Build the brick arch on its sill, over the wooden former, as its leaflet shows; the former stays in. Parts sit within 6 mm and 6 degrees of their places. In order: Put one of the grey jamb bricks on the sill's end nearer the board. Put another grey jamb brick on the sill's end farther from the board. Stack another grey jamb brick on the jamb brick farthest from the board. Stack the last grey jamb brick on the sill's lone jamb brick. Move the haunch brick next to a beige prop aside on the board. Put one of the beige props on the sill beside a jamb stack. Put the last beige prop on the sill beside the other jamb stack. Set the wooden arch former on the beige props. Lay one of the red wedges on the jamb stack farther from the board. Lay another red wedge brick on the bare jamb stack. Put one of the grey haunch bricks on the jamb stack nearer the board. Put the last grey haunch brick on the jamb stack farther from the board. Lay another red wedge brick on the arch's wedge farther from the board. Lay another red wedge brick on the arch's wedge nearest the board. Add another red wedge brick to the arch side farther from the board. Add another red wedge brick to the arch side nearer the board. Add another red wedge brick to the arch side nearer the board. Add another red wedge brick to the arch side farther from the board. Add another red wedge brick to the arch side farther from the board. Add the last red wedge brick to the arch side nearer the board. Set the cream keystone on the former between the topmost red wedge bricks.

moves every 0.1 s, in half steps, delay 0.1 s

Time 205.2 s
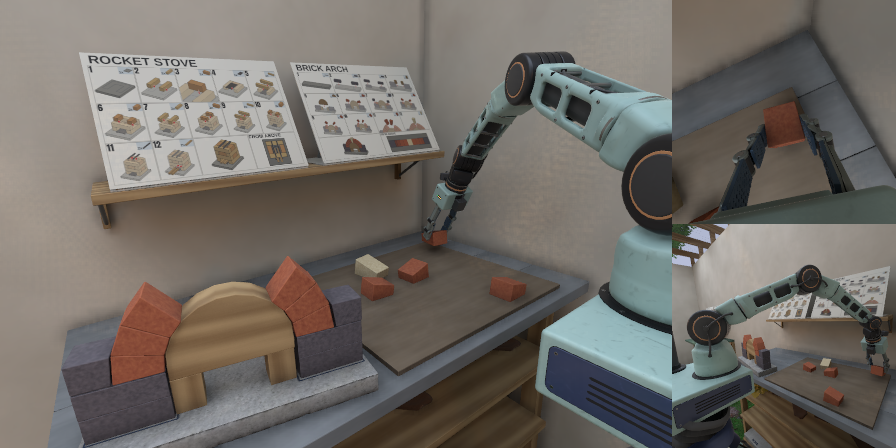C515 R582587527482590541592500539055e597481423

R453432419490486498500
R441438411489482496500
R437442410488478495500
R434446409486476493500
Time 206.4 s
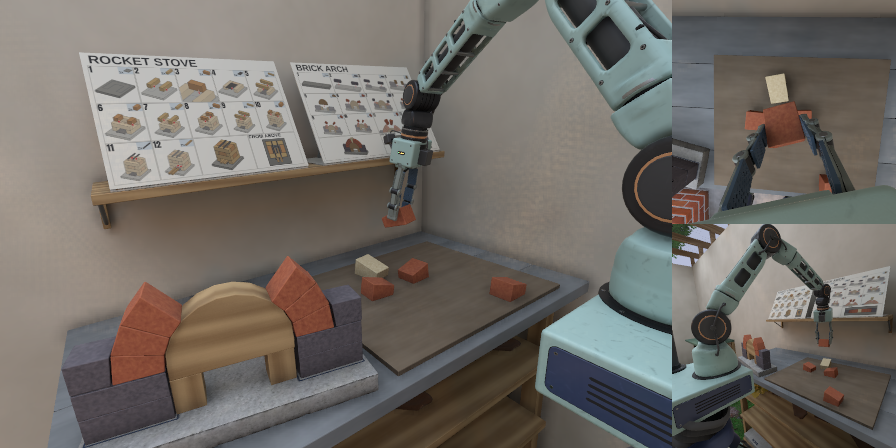C515 R540552470485598510561501579055e582443392

R424458407491470489500
R425460409491472486500
R425460409491472486500
R427462407494470487500
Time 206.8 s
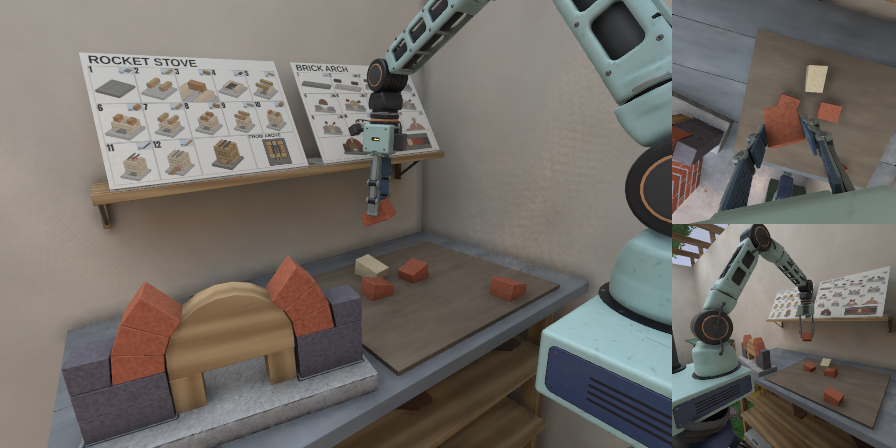C515 R524543450493600501543502590055e576439383

R427464407494470487500
R427466407494470487500
R427468407496470485500
R427470404497470484500
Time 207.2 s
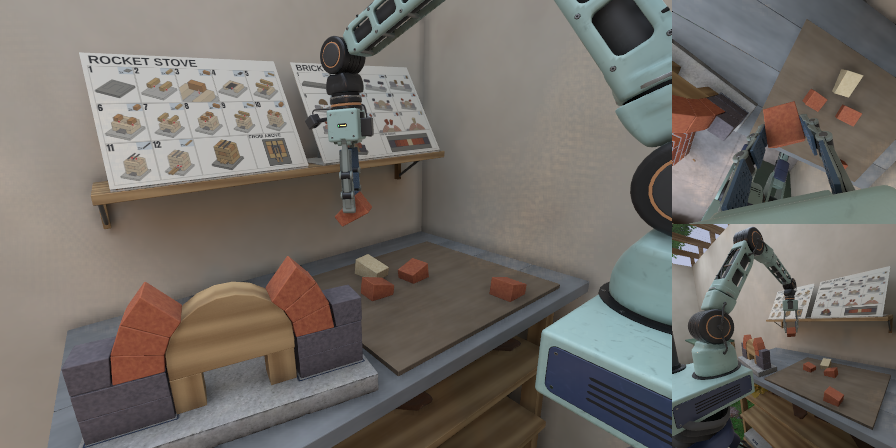C515 R507535430504600497521502598055e569439377

R426472403497470484500
R427476404500470484500
R429482403500468484500
R429488400503468485500
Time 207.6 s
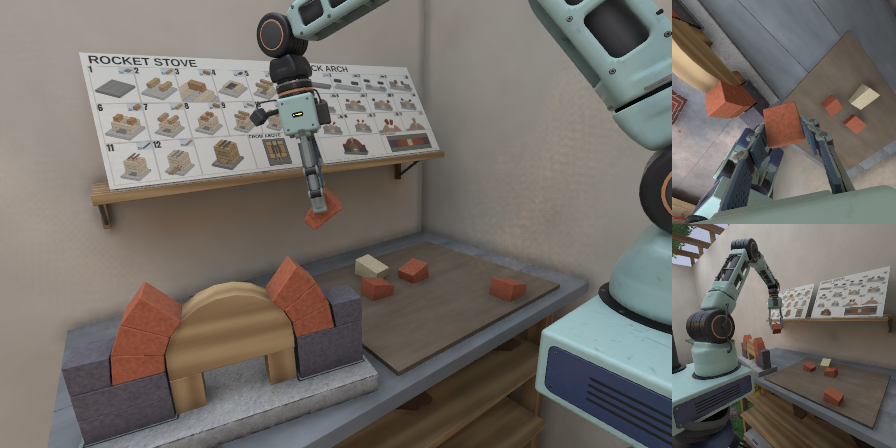C515 R491529409518598499498502600055e559442373

R430496402503470485500
R436512402504472483500
R443528404506472485500
R457538418505476488500
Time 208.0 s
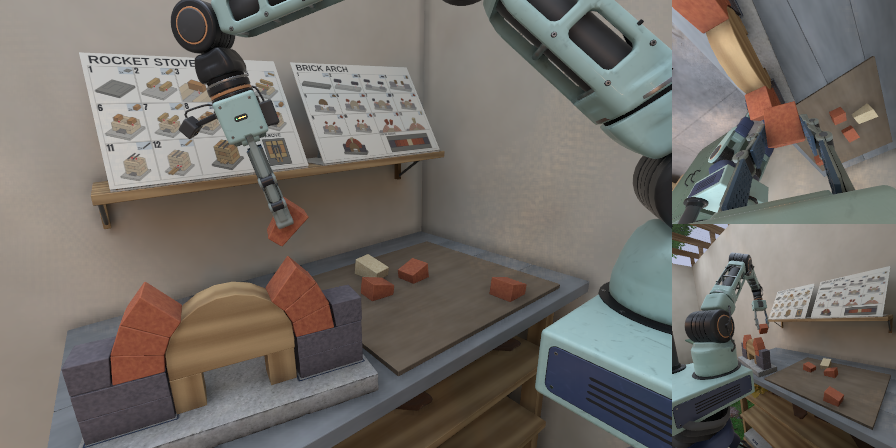C515 R476531387530595507476501597055e543449367

R472538440505484490500
R486532465500490494500
R494526481500494497500
R498518491
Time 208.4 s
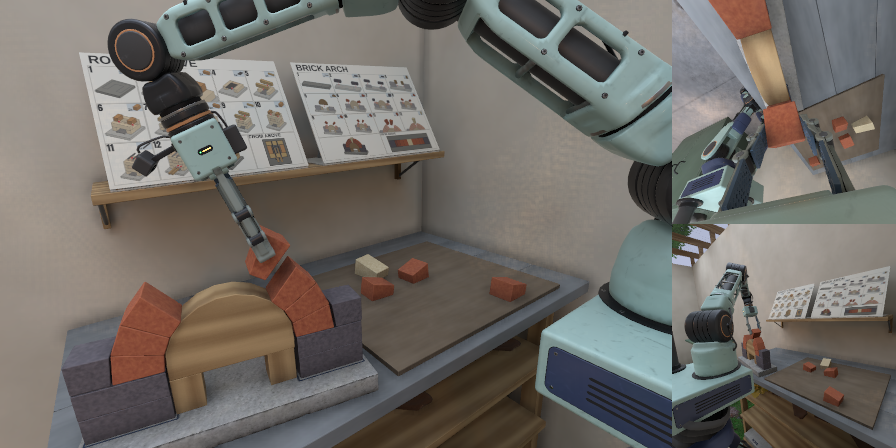C515 R471539375535593513464500593055e533457360

R499512496
hold
hold
hold
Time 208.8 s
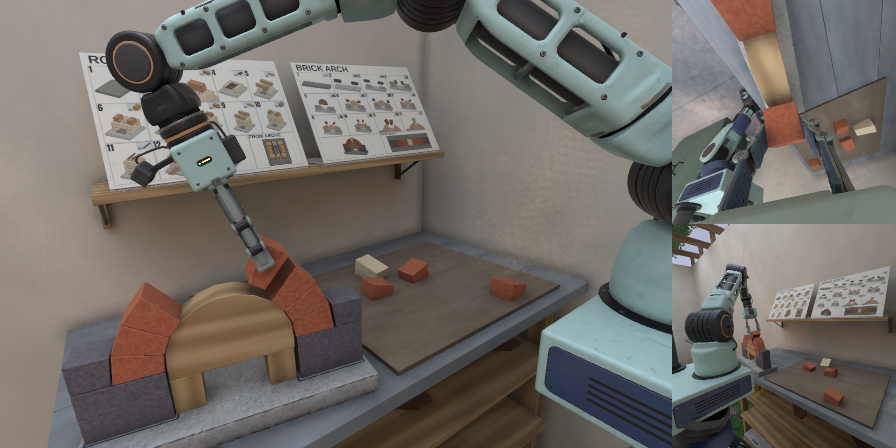C515 R470541375535593513464500593055e533458360

hold
R506510500500500497500
R510522502
R508524504
R504514502
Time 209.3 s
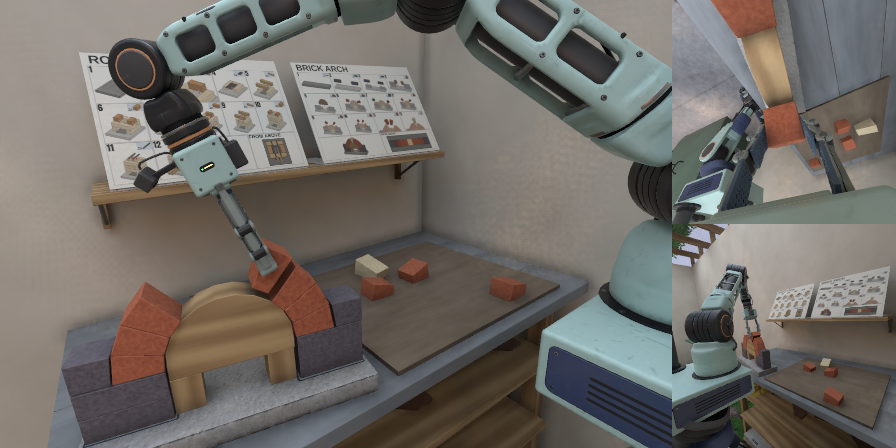C515 R472544375536592514464500593055e532458360

R504510499
R503506500
hold
R501502502500500500516
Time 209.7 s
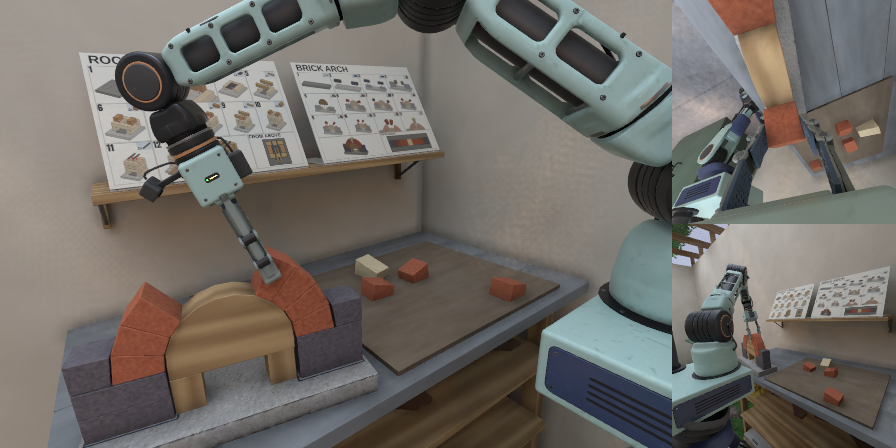C515 R472546375536592514464500593055e533458360

hold
hold
hold
hold
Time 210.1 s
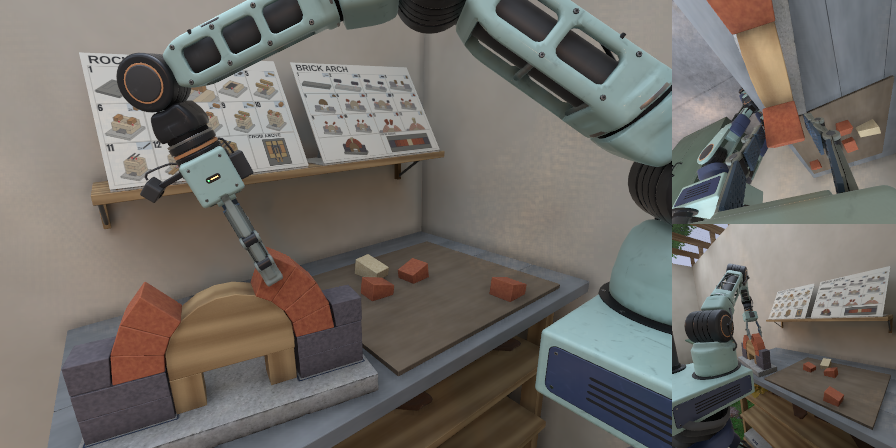C515 R473546375536592513464500593071e533458361

hold
R511484504
R521466509
R527450511
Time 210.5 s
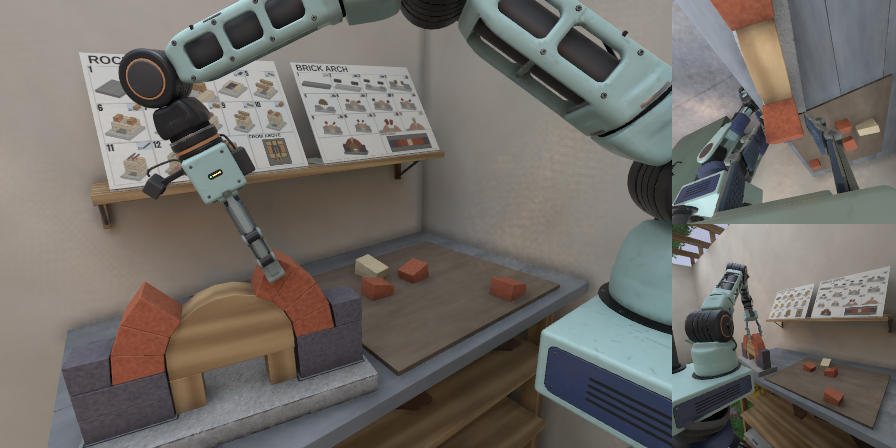C515 R474544376536592514464500593071e534457361

R533446511
R545454519500498500500
R560466525503498500500
R581484534504496502500
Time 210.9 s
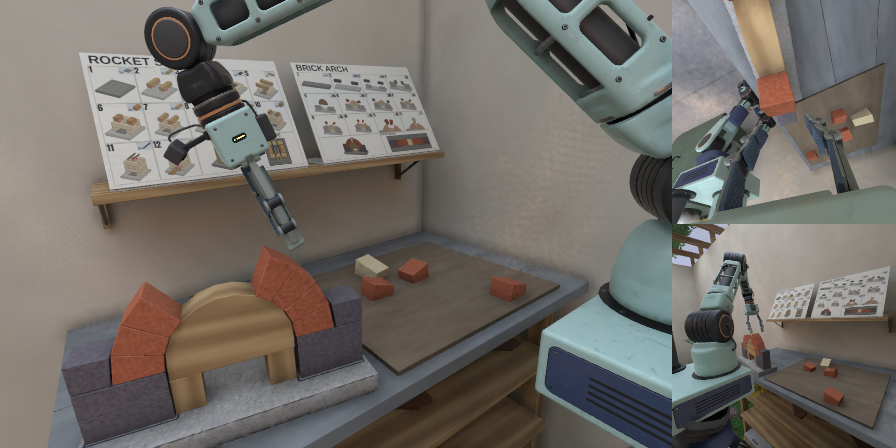C515 R483534379535593514463500593071e542448361

R599500542504494505500
R611514548505494506500
R611522548504492505500
R608530547505492503500
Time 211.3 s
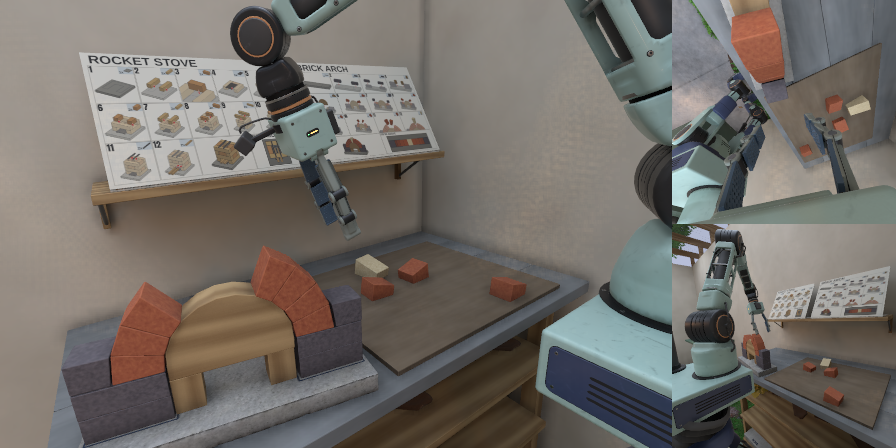C515 R505535389530593519459495591071e561436359

R605532547505494503500
R604534548504492505500
R604536548504492505500
R605540550504492502500
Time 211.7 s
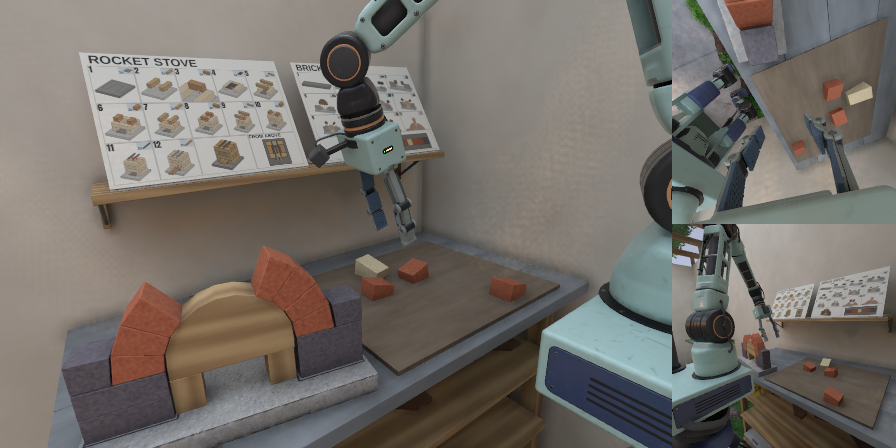C515 R528542399525594524454490588071e577429354

R604540551504494502500
R602542553503494503500
R601542554501494502500
R599544555500494500500
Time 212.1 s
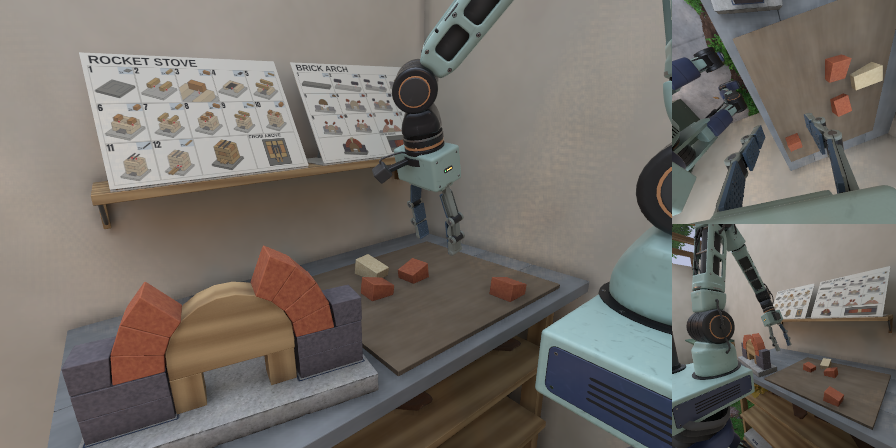C515 R551551410521594527449487585071e587427350

R597546559500494500500
R596546561499494498500
R593546563497496497500
R590548566496496495500
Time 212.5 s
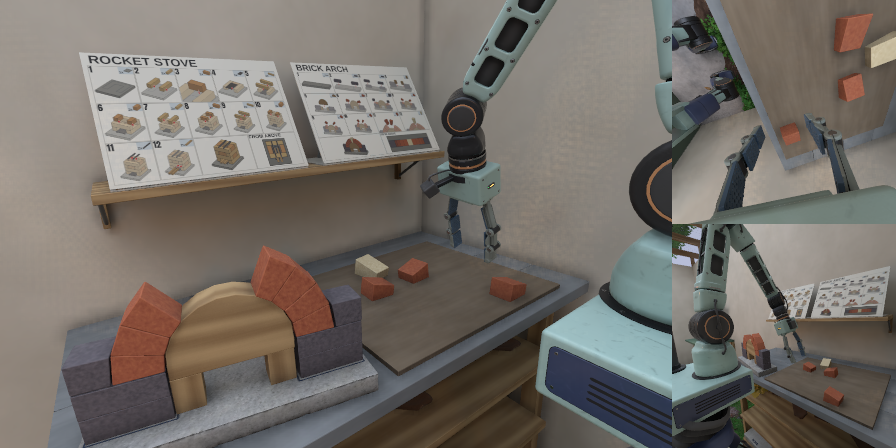C515 R573562423520595526446489583071e589427355

R587550568496496495500
R583554571495498494500
R579554569492500494500
R565550558493500495500
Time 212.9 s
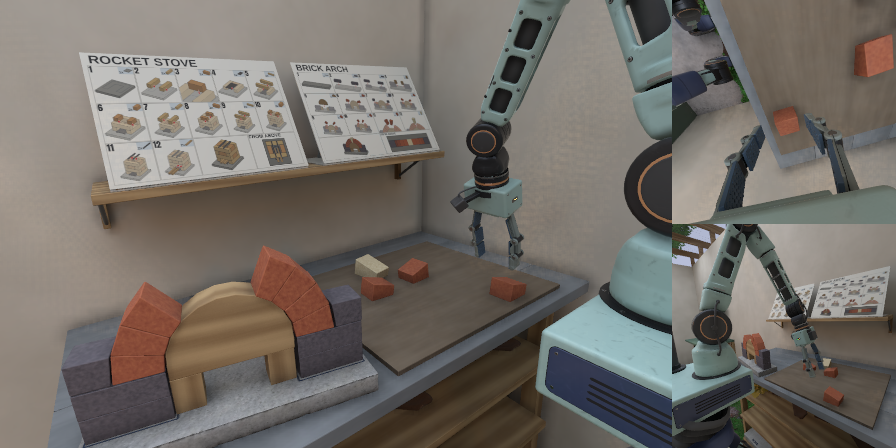C515 R594575439523595520444496583071e587434377

R549542545496500495500
R531532531499500496500
R518524521500500497500
R509518511
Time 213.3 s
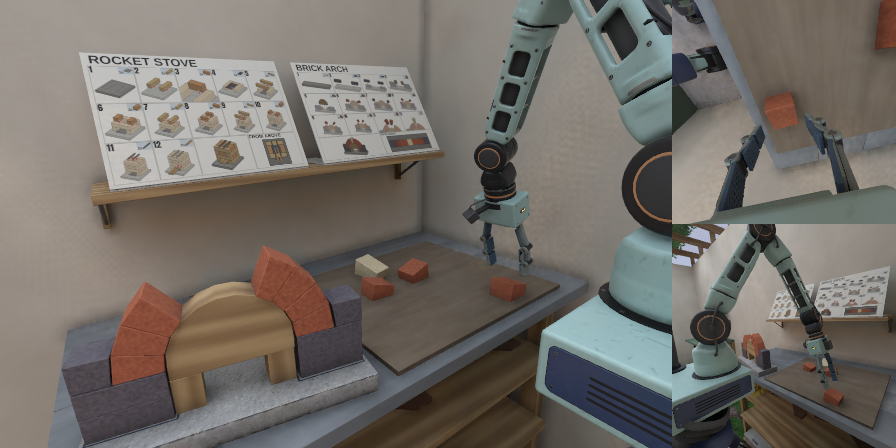C515 R601582445525595517444500583071e588439387

R504512505
hold
hold
R500500500499500498500
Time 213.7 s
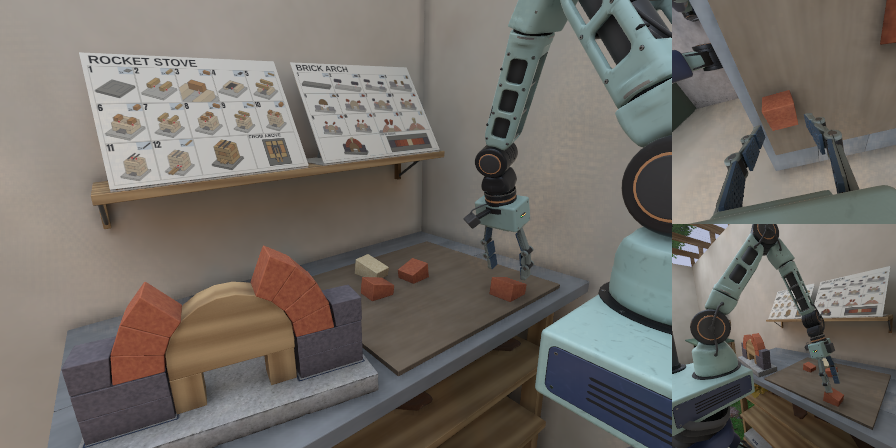C515 R602584446525595518444499583071e587441390

hold
hold
R503516500
R506532498
